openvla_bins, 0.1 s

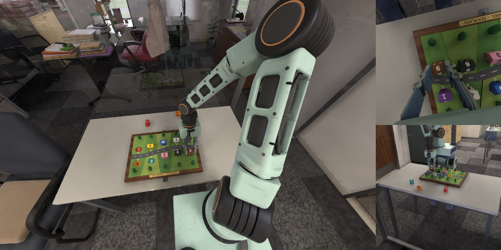R 14 133 704, 4 76 65, -98 16 -13, 33. Base. Camera 1412, 0 -64 -77

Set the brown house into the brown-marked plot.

128 128 129 131 128 128 44 128 128 128
